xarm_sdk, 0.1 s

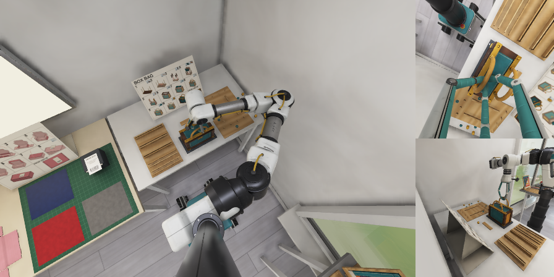R 415 -197 203, 0 0 -100, 100 -1 0, 0, tips 0 -4 199, 4 4 199, -5 4 199. Base. Camera 29 -37 1134, 31 -18 -93, -50 -87 0
arm.set_servo_cartesian([415.1, -197.0, 203.1, 180.0, -0.1, 89.4])
arm.set_gripper_position(0)
arm.move_thumb(0.0, -3.7, 199.3)
arm.move_index(4.4, 3.6, 199.4)
arm.move_middle(-4.7, 3.9, 199.2)
base.move(0.0, 0.0, 0.0)

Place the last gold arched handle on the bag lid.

arm.set_servo_cartesian([414.5, -197.2, 196.9, 180.0, -0.1, 89.4])
arm.set_gripper_position(26)
arm.move_thumb(0.0, 8.0, 194.8)
arm.move_index(-8.8, -5.4, 192.9)
arm.move_middle(8.2, -4.2, 193.4)
base.move(-0.2, 0.1, 0.0)
